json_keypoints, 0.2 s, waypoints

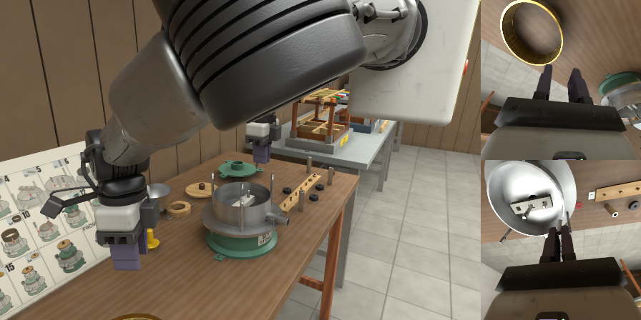R 317 72 221, 0 -1 -100, 4 -100 1, 6. L 306 521 189, -1 0 -100, 53 -85 0, 30. Base. Camera -71 789 505, 50 -79 -34, -84 -54 1
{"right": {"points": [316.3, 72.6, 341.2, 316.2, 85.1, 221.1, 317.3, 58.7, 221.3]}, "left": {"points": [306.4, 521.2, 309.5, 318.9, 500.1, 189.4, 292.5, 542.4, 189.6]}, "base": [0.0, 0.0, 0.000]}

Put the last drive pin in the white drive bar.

{"right": {"points": [318.8, 126.5, 341.2, 319.1, 136.7, 221.2, 319.9, 116.2, 221.2]}, "left": {"points": [306.1, 521.7, 309.6, 318.6, 500.3, 189.5, 292.1, 542.6, 189.6]}, "base": [-0.1, 0.0, 0.000]}
